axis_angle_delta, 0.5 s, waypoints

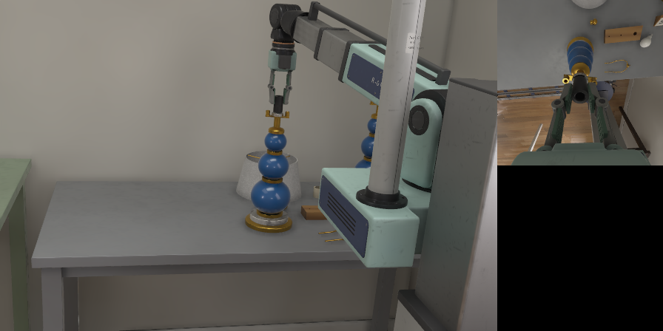R 681 187 1107, 0 0 -100, -5 -100 0, 26. Base. Camera -983 609 1412, 94 -20 -29, -18 -98 7

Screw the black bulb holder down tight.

rotation: 0.00 0.00 -1.00 36.9; gripper: 0.0
base: 0.0 0.1 0.0
